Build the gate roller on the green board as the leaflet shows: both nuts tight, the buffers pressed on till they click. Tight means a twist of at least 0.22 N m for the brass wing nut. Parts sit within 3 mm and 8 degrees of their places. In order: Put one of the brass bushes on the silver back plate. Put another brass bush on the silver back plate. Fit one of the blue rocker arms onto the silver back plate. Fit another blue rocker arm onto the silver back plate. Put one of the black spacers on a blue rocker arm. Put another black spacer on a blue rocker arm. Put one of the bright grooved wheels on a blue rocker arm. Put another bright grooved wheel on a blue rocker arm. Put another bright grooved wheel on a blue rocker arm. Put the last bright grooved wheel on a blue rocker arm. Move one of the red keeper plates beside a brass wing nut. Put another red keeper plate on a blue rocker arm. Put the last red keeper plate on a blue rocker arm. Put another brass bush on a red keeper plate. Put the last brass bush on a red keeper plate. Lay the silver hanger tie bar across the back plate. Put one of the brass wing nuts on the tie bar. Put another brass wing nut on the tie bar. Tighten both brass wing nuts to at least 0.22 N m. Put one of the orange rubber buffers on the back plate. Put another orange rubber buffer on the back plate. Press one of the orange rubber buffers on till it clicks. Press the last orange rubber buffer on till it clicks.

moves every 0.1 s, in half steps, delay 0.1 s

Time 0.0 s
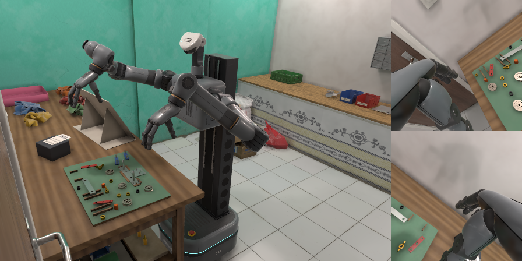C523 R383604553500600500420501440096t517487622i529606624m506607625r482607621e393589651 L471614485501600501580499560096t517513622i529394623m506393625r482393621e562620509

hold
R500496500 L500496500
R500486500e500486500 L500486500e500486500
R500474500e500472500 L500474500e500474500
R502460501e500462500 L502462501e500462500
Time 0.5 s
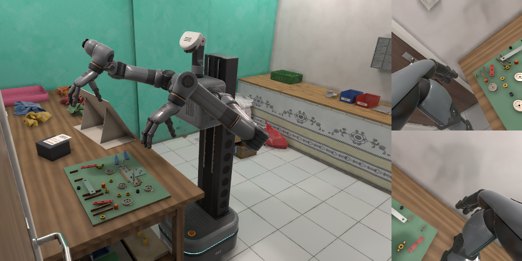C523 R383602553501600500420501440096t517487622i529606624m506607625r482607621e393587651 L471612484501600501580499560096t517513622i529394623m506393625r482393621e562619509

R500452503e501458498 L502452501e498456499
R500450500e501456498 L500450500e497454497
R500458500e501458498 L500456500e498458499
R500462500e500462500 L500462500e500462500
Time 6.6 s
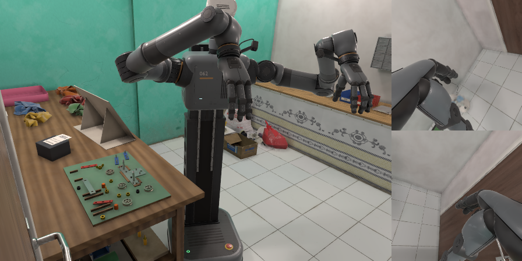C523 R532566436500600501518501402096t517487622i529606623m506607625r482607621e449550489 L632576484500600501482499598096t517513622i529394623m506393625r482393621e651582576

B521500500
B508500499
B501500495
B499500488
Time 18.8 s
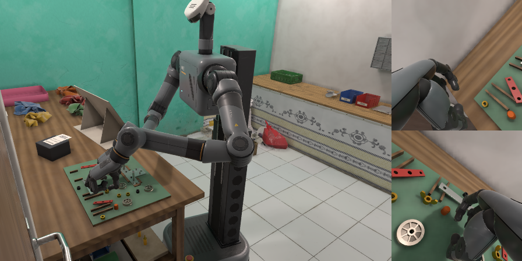C523 R412677517500600500412500453011t518526607i526564608m506544575r487540567e452634617 L426654455501600500594499535013t517475608i526434609m506456575r487460567e539609460

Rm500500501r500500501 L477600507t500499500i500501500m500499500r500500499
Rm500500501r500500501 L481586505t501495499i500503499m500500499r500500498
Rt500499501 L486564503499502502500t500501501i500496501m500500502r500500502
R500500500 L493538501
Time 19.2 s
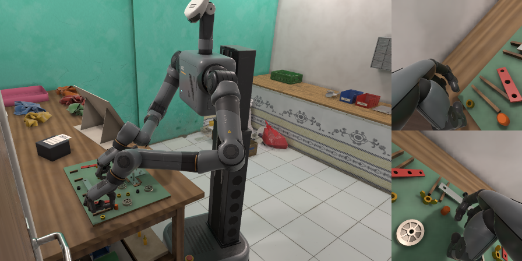C523 R412677517500600500412500453011t518527607i526566608m506544575r487540567e452634617 L422674456501600500594499535007t518471607i525438608m506456574r487460565e534618466

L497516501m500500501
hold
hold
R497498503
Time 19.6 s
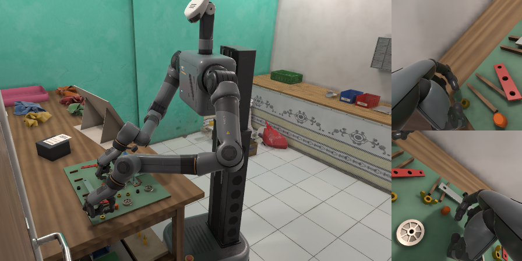C523 R412677517500600500412500453011t518527608i526566609m506544575r487540567e452634617 L421677456500600500594500534011t517473608i526435609m506456575r487460567e533620468

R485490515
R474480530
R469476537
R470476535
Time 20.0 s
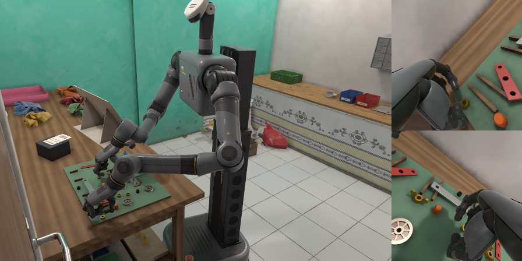C523 R408674521500600500412500453011t518527608i526566609m506544575r487540567e451633620 L421677456500600500594500534011t517473608i526435609m506456575r487460567e533620468

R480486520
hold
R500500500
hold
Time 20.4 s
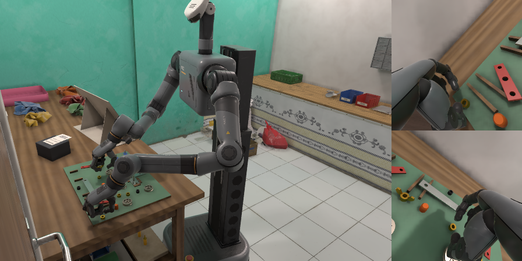C523 R404671524500600500412500453011t518527608i526566609m506544575r487540567e449633623 L421677456500600500594500534011t517473608i526435609m506456575r487460567e533620468

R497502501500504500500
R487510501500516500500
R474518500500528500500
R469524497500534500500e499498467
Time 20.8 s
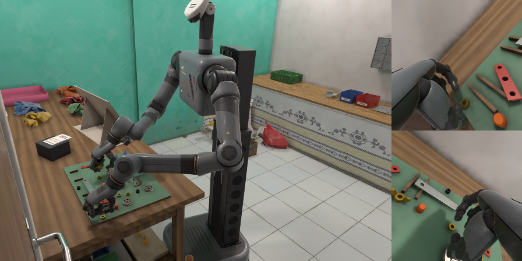C523 R403673524500600500408500460011t518527608i526566609m506544575r487540567e450633622 L421677456500600500594500534011t517473608i526435609m506456575r487460567e533620468

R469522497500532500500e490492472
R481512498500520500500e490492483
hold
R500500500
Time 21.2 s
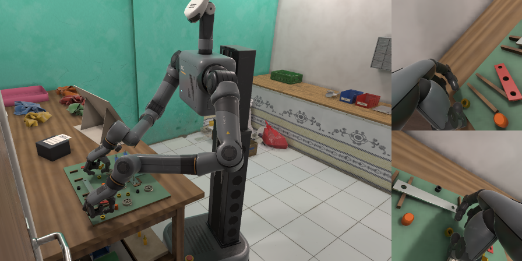C523 R397677524501600500402501478011t518527608i526566609m506544575r487540567e449632616 L421677456500600500594500534011t517473608i526435609m506456575r487460567e533620468

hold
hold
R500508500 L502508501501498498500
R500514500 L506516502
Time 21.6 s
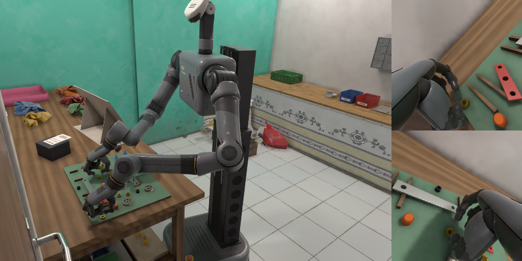C523 R397677524501600500402501478011t518527608i526566609m506544575r487540567e449632616 L421677456500600500594500535011t517473608i526435609m506456575r487460567e533620468

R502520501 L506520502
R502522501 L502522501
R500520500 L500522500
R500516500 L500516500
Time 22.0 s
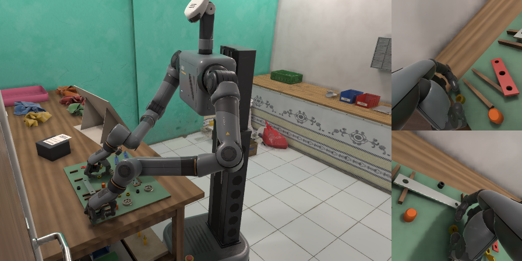C523 R398681524501600500402501478011t518527608i526566609m506544575r487540567e449632616 L422682457501600500594499535011t517473608i526435609m506456575r487460567e533621469

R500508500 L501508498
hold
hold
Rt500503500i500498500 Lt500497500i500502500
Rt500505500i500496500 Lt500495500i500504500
